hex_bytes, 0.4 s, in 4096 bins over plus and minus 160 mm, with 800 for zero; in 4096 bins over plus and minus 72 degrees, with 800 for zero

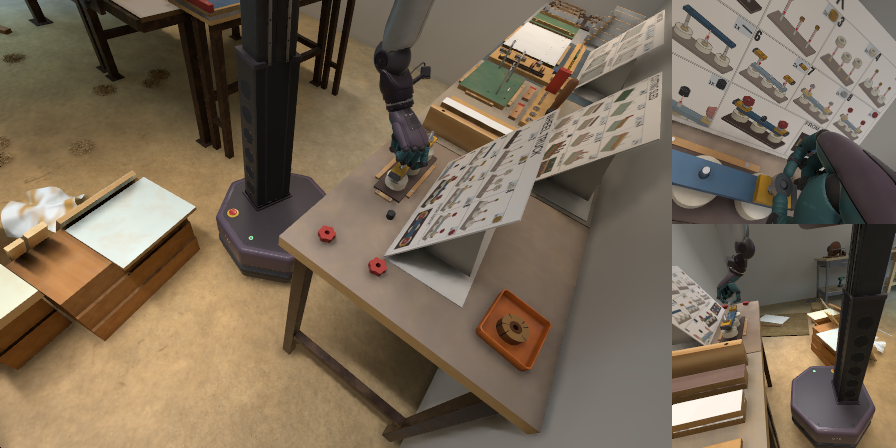R 252 504 602, 0 100 0, 63 0 -78, 11, tips 18 29 107, 18 63 108, 6 45 65, -10 43 57, -22 41 53. Base. Camera 1412, 13 78 61, 99 -17 0

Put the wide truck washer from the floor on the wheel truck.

7F87FA8DF800800800FFF800800800800800800800800800800800800800800800800800800
